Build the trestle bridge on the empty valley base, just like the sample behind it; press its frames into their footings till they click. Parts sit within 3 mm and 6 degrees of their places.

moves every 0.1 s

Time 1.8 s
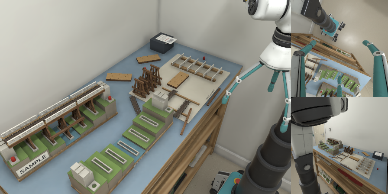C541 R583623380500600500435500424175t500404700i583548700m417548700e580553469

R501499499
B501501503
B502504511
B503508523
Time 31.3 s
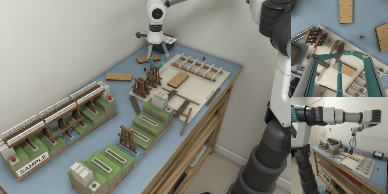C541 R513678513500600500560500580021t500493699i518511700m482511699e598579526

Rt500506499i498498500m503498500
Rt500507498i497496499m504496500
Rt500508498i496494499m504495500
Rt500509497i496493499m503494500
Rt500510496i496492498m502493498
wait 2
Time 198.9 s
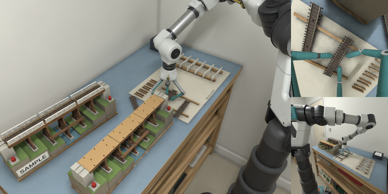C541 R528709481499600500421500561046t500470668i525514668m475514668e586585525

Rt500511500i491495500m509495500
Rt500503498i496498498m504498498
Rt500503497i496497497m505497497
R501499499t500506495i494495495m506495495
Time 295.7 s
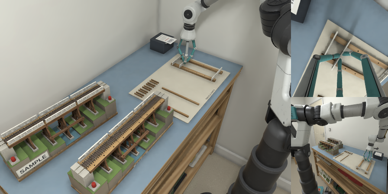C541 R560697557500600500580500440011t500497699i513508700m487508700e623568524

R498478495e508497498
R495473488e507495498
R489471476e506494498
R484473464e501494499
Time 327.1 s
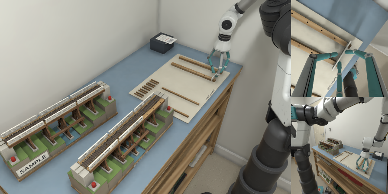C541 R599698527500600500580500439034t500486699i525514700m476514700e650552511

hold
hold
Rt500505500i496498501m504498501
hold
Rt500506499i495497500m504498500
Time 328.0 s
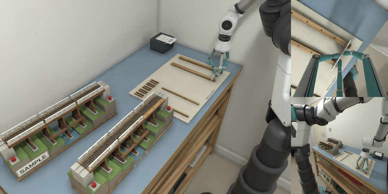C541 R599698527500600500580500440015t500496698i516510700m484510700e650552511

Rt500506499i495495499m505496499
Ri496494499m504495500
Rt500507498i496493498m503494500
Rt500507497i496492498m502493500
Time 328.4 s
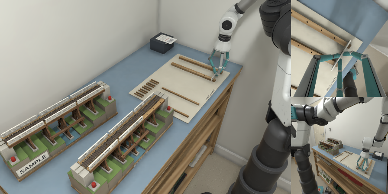C541 R599698527500600500580500440012t500497699i514509700m486509700e650552511

Ri496491498m503492499
Rm502492498
hold
R498496499
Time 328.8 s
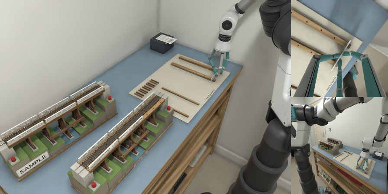C541 R600698527500600500580500440011t500497699i513509700m486508701e650552511

R498491499
R497483497
R494476494e507492493
R487471487e505489493
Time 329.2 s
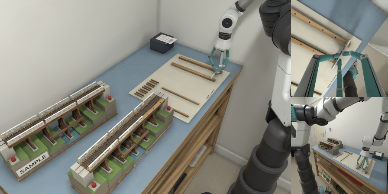C541 R599694527500600500580500440011t500496699i513507700m486508700e651550510

R478471478
R467473469
R458475461499500499500
R451477456e474499514
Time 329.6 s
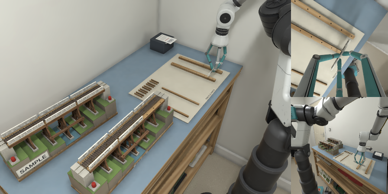C541 R590685519500600501580500440011t500496699i513507700m486508700e649545509

R449477453e471505516
R448477452499501499500e469510518
R448477452e466513519
R448478452e463517520
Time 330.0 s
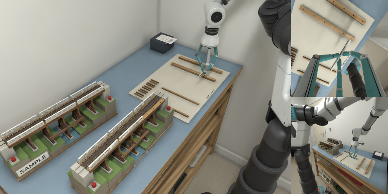C541 R574678504501600500579499439011t500496699i513507700m486507700e640547514

R447478452499500499500e460522521
R448478451e457526521
R449478451e452530519
R450477450e450533518
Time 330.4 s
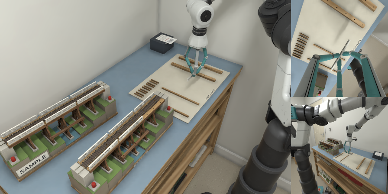C541 R557672490502600499579498439011t500496699i513507700m486507700e627554521

R452477448
R454477446499500499500
R457478444
R458478443
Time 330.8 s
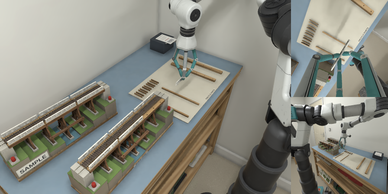C541 R542665473503600498579497439011t500496699i513507700m486507700e608566526

R459479441
R460482440
R460487440499500499500
R459491440
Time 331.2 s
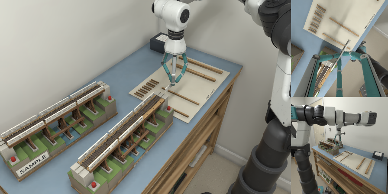C541 R529659455503600498579496439011t500496699i513507700m486507700e583582524

R459494440
R461496442
R465497446e440523467
R470499453e451517469
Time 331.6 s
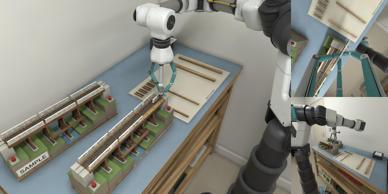C541 R516658437505600497579494439011t500496699i513507700m486507700e559594514

R475502461
R482506471
R489509482
R495509491
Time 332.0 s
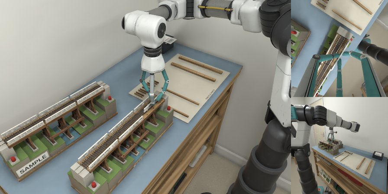C541 R509660427505600497579495439011t500496699i513507700m486507700e548598506

hold
hold
R501500499
hold
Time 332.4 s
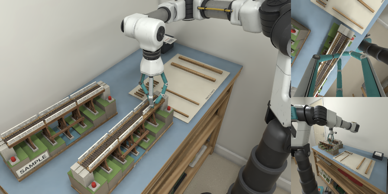C541 R508661426504600497579495439011t500496699i513507700m486507700e547599505

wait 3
R503499499
hold
R503499499
hold
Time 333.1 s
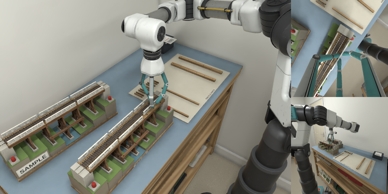C541 R509662426504600497579495439011t500496699i513507700m486507700e548599505

R502499499
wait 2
R501499499500501500500
R502501499499501499500
R502502498
R502503499499501499500
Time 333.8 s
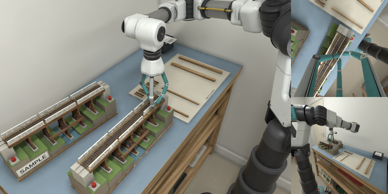C541 R509662426505600496579494439011t500496699i513507700m486507700e548599506

hold
R501502499
hold
R501502498
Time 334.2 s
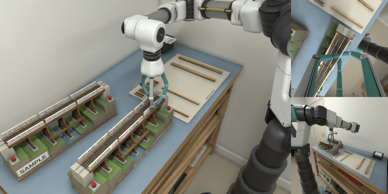C541 R509663426505600496578493438011t500496699i513507700m486507700e548599506

R501502498
R501504499
R501504499
R501504499
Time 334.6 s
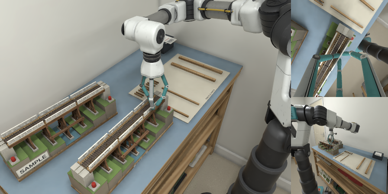C541 R509664426505600496578493438011t500496699i513507700m486507700e548600506

hold
R501501499
hold
hold
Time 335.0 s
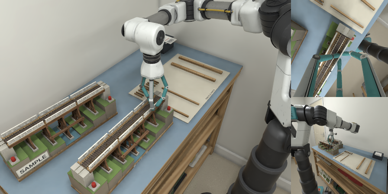C541 R509665426505600496578493438011t500496699i513507700m486508700e549600506

hold
Rt500496500i503502499m496502499
Rt500497499m497502499
Rt500497499m497502499
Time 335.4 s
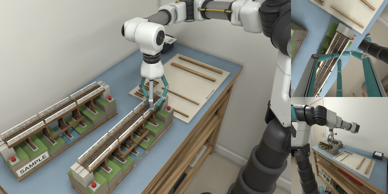C541 R509665426505600496578493438017t500493698i515509699m483509699e549600506

Rt500495500i505503500m495503500
Rt500493501i505503500m494503500
Rt500495502i506503501m494504501
Ri506503500m495503500
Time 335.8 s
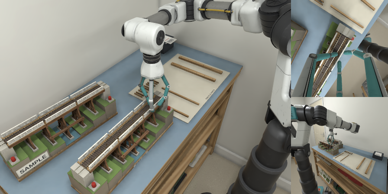C541 R509665426505600496578493438030t500486699i521512699m477513700e549600506

Ri505503500m497502500
Rt500501500i503502500
hold
Rt500501499
Rt500501499
hold
Rt500499500
R502492499t500499501
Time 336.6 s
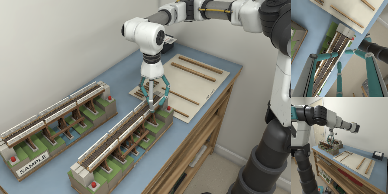C541 R509665426505600496578493438034t500488699i525514699m475514699e549600506

R502480499
R503465497501500501500
R505453495502500502500
R509446492502500503500
